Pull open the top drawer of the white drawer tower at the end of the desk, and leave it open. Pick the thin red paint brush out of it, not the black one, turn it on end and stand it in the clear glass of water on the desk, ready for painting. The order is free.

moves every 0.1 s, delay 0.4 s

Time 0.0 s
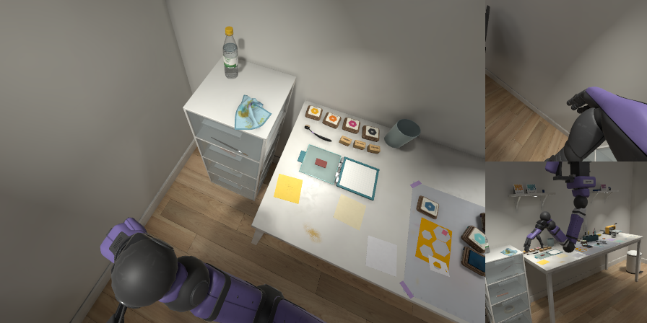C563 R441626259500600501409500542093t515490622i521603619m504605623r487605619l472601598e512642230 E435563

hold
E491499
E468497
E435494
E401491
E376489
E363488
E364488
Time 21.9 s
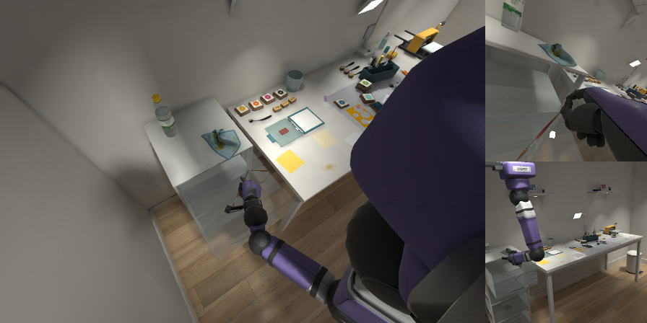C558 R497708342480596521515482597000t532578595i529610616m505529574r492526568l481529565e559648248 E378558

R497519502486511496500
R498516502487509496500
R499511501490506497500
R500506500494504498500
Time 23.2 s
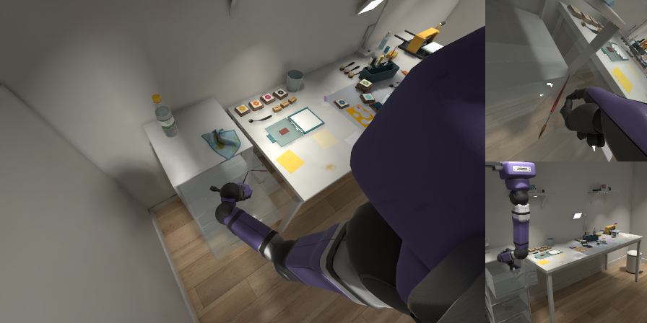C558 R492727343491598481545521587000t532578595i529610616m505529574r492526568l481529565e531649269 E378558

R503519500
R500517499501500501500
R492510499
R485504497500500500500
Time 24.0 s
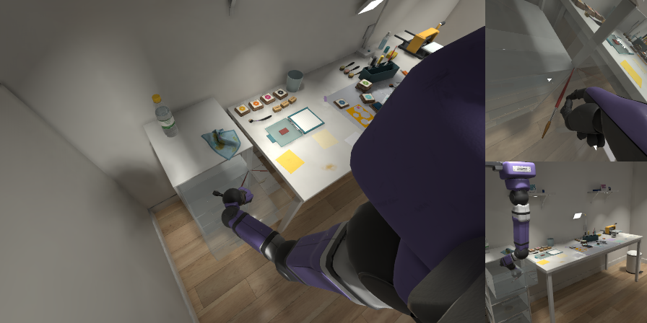C558 R493738342490598481545521587000t532578595i529610616m505529574r492526568l481529565e531649270 E378558

R484500495500486500500
R486499497500483500500
R487500499500481501500
R486500502500481501500
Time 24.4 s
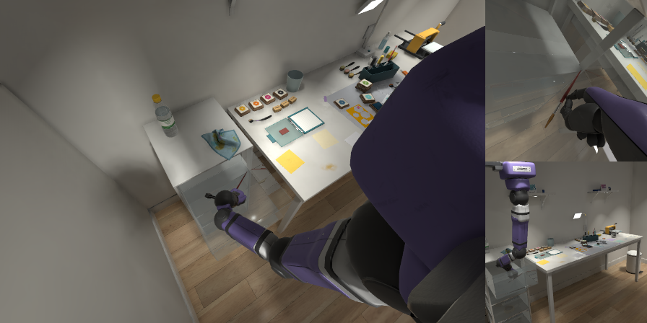C558 R485738340491598481541521589000t532578595i529610616m505529574r492526568l481529565e528649271 E378558

R486500505500484503500
R484500507500487505500
R484501508500492508500
R484501508500497510500
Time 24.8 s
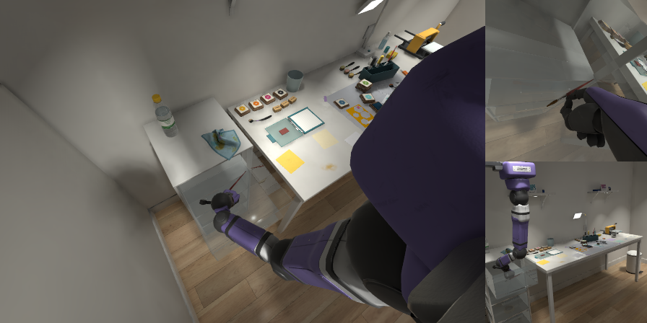C558 R478738339496598480518521596000t532578595i529610616m505529574r492526568l481529565e529649270 E378558

R486499507500500511500
R489495505500501511500
R495484502500501507500
R499474499
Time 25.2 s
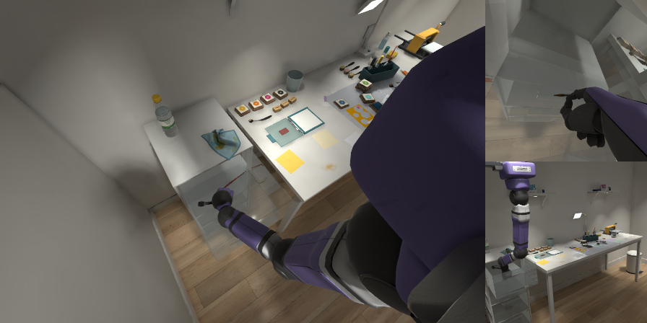C558 R471738341494598479498521598000t532578595i529610616m505529574r492526568l481529565e530649271 E378558

R500476498
R500484499
R500492500
R500498500
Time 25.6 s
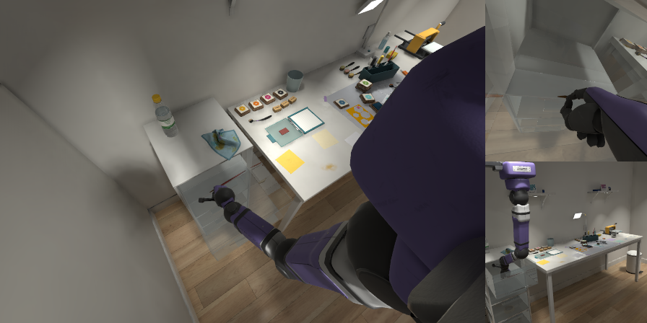C558 R466735344480596479495521598000t532578595i529610616m505529574r492526568l481529565e532650270 E378558

hold
hold
hold
Rt500493507i498499501m500500501
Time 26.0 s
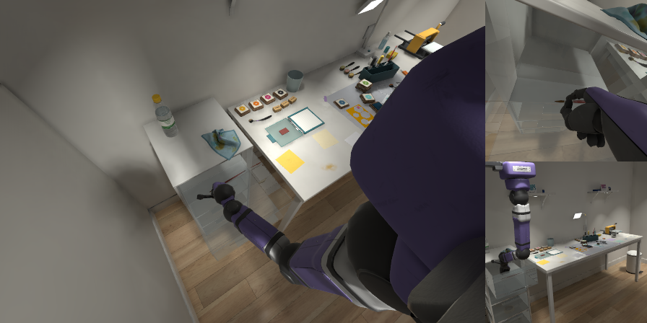C558 R466727343480596479496520598000t532578595i529610616m505529574r492526568l481529565e535650268 E378558

Rt497471522i493497502m500502504r499501502
Rt491440529i491495503m501503507r500501502l501501502
Rt486427521i492494502m501506510r499503506
Rt487440508i493496501m501504507r499505508l500503505
Rt490462498m500504505r499504507
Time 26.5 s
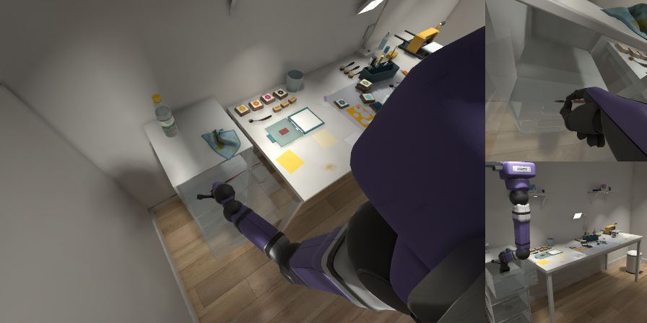C558 R466727343480596479495521598000t532575598i528610616m505529575r492526568l481529565e535650268 E378558

Ri497499500m500503503
Rl501501502
R500500501t499503499i499496501
R502501505t499513500i499489503
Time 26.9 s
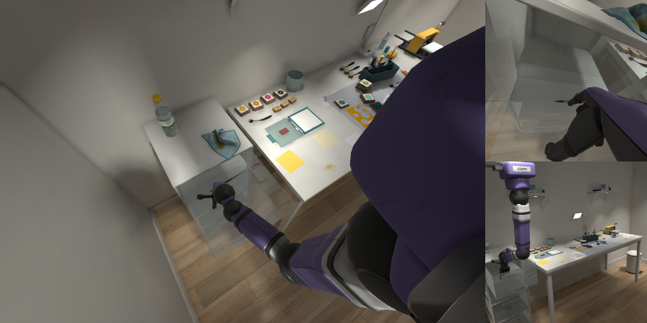C558 R466727343480596479495521598052t519502624i518604618m506534584r491530575l481531568e535650268 E378558

R504502511502498502500
R508504520504496503500t500512496i500489501
R513506528505494504500t500511488i500487490
R515506536506493506500t500510487i501486484
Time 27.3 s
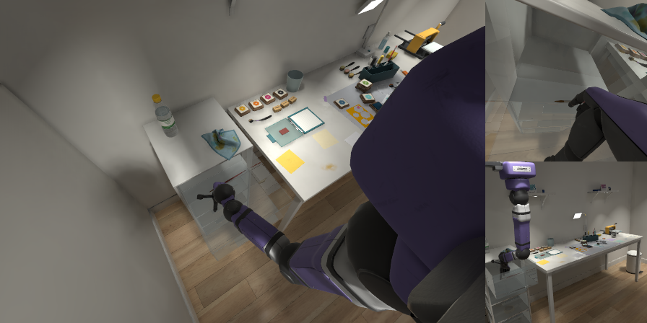C558 R466727344480596479495521598061t516493622i516602619m506537587r491531578l481532570e534650268 E378558

R517505538506492507500t501509488i501490485
R519504538506492508500t502512492i502491491
R519503537506492508500t502512495i502490497
R514502532503491505500t501511497i501493499
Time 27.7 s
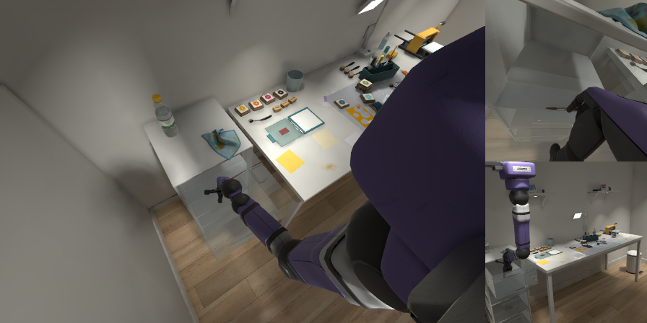C558 R470729354477596483488514598036t515510615i515585618m506537587r491531578l481532571e534650270 E378558

R507500524500491502500t500504499i500495500
R502499514498493500500t500502499i500496500
R502502504497496499500
Rt500501500
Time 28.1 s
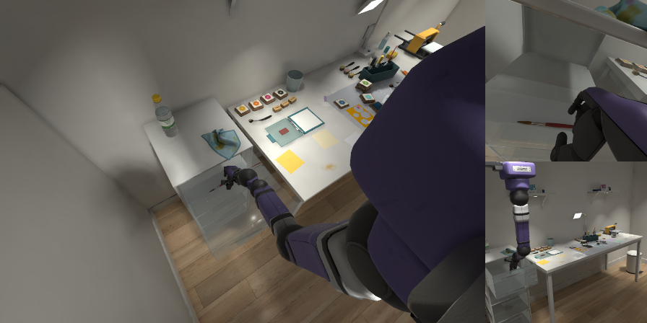C558 R478731370468594488475504597016t517523605i517572605m506537587r491531578l481532571e534648280 E378558

Rt500499500i500498499
Rt500504499i501494498m500499498r500499497l501500498
Rt500500499i500498500m500499500r501500500l501501500
Rt500501500i500501500m500500501r500500501
